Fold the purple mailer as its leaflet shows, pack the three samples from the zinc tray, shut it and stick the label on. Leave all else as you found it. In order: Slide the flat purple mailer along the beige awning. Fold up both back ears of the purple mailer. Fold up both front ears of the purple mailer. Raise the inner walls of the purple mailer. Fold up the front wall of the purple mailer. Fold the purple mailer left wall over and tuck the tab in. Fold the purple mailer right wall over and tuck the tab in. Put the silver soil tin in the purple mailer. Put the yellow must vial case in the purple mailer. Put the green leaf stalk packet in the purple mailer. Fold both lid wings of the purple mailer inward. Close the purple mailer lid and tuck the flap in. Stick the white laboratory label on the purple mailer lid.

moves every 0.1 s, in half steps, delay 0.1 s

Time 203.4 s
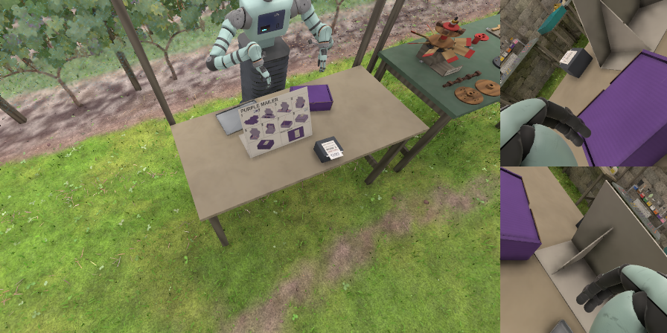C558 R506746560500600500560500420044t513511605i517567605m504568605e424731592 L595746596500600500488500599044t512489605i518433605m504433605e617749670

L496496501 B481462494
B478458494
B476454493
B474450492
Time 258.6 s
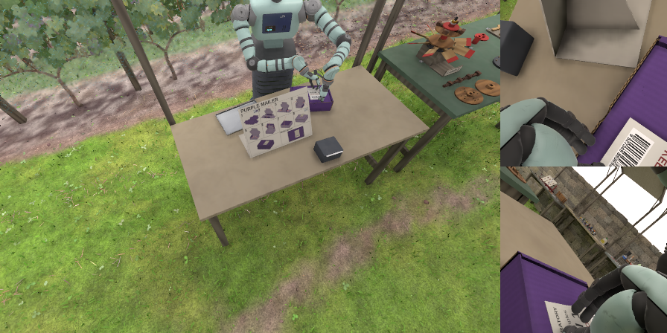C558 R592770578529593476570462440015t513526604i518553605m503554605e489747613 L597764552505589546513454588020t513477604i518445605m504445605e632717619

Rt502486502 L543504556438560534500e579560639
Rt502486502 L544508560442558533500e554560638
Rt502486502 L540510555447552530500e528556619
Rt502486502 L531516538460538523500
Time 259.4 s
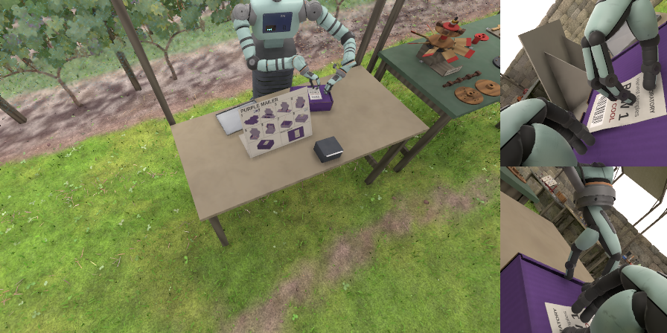C558 R592770578529593476570462440016t513525604i518553605m503554605e489747613 L610771567483597483570524568020t513477604i518445605m504445605e649736659

R498506490
R500506473 Lt500503501
R501508459t500487501
R501512449t497491501 Lt502506502
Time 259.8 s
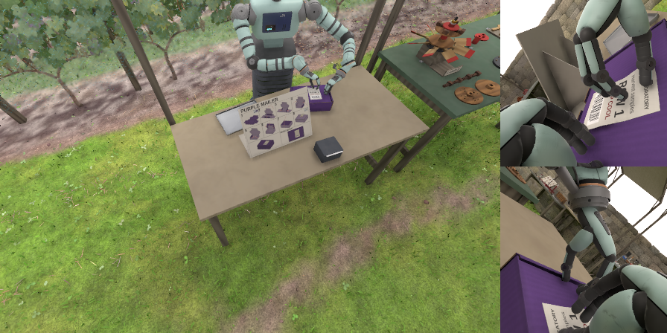C558 R592769577529593476571462440021t517520606i518553605m503554605e490746612 L610771567483597482570524568016t511473603i518445605m504445605e649737659

R500512443t496494500
R500512443t495496500 Lt503507502
R498512443t494498500 Lt503508502
R498514443t492500500
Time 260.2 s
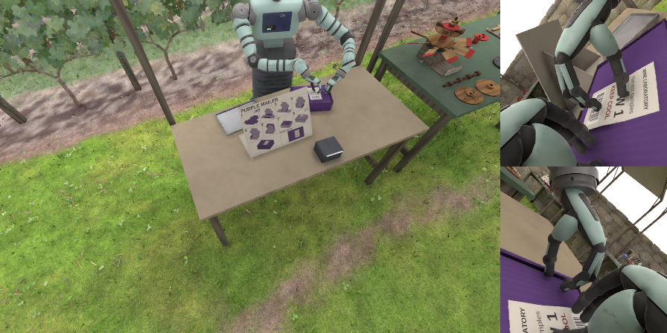C558 R593769567529593477571463440024t521517605i518553605m503554605e492740608 L610771567483597482570524568016t511473603i518445605m504445605e649737659

R498514445t491501500 Lt503509502
R498510453t490501500 Lt504510503
R498508464t489501500 Lt503510503
R499506476t489500500 Lt503511502
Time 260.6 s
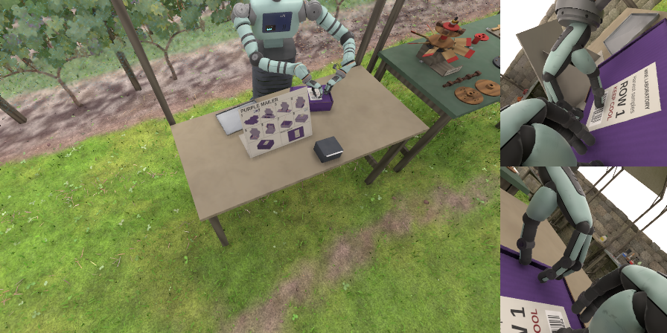C558 R593770557528593477571463440019t516522605i518553605m503554605e495735606 L610771567483597483570524568017t512474604i518445605m504445605e649737659

Rt491499500 Lt503511502
hold
Lt503512502
Rt498497501
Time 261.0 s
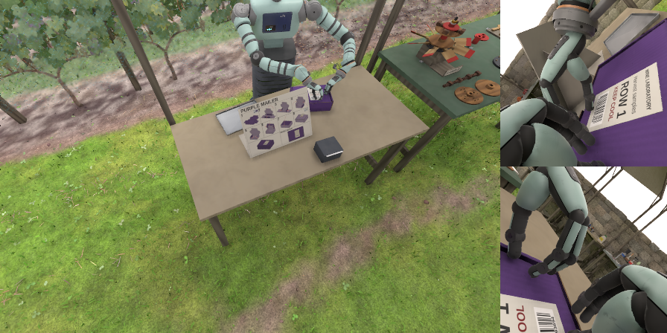C558 R594771554529593476570463440015t508526604i518553605m503554605e496734606 L610771567483597483570524568018t513475604i518445605m504445605e649736659

R498488498t500490501i500506500m500506500e496492493 L496500501t503519501i500494500m499494500
R496466499t501483500i500512500m500511500 L496480501t503526500i500489500m499488500
R486440509t504482500i500516500m500515500 L500446498t503531498i500486500m500485500
R466420524t505489499m500512500 L503410495t500519497
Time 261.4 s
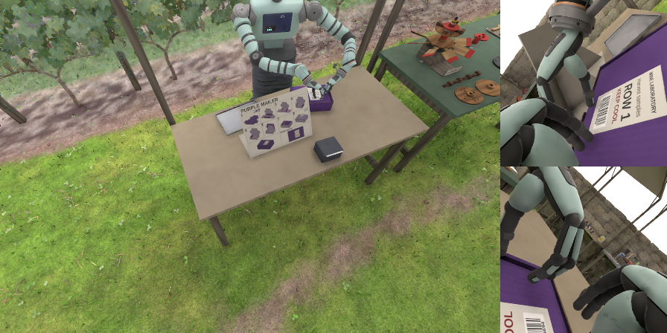C558 R593766553528593476570463440033t508515605i518561605m503561605e495733604 L610768566483597483570524568042t516491605i518438605m503437605e650736659

R444416535t504495500i500507500 L505400493t498501499i500494500
R429424542 L505406487t497490501
R425438543t501500500e430502487 L507426484t498489501
R432448537m500501500e438496489 L507448486
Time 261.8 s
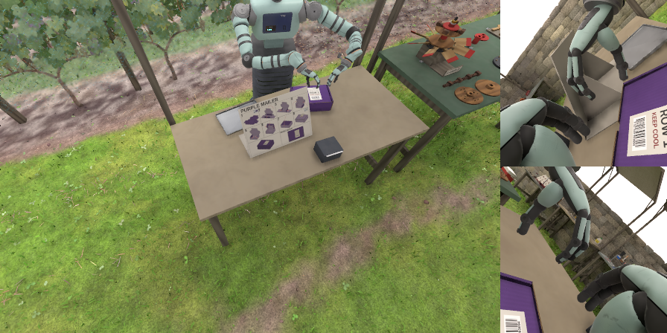C558 R581749560529592475570462440050t512507605i518570605m503570605e482733600 L611748563483597483570524568056t514497604i518430605m504429605e654725655

R446458532 L505468493t499496500
R460468525
R475480516
R488490509
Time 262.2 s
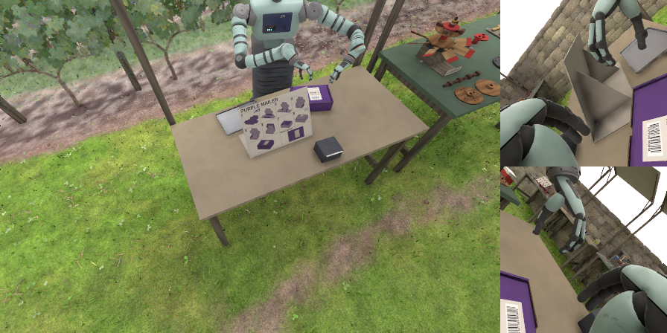C558 R571742566529593475570462440050t512508604i518570605m503571605e471733599 L613743562483597483569524568051t513492604i518430605m504429605e654721653

hold
hold
L498496500
hold
hold
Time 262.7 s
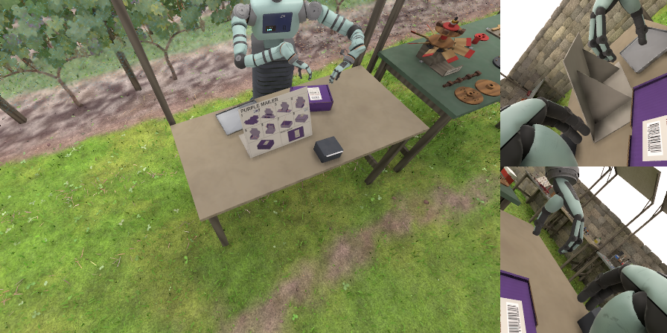C558 R570741567528593476570463440050t512508604i518570605m503571605e470733598 L613743562483597483569524568050t512492604i518430605m504429605e654721652

hold
hold
hold
hold
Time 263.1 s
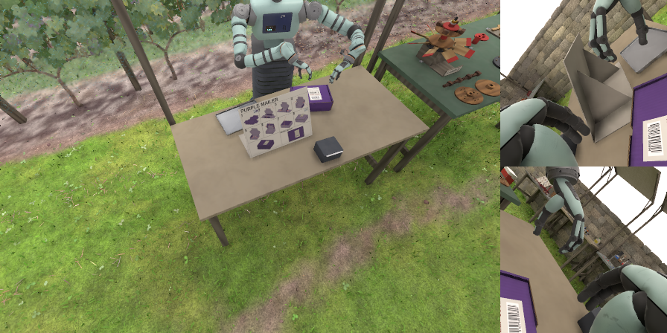C558 R570741567528593476570463440050t512508604i518570605m503571605e470733598 L613743562483597483569524568050t512492604i518430605m504429605e654721652

hold
hold
hold
hold
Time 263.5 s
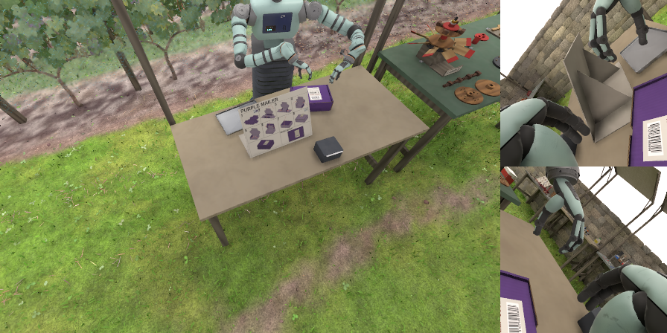C558 R570741567528593476570463440050t512508604i518570605m503571605e470733599 L613743562483597483569524568050t512492604i518430605m504429605e654721652

done
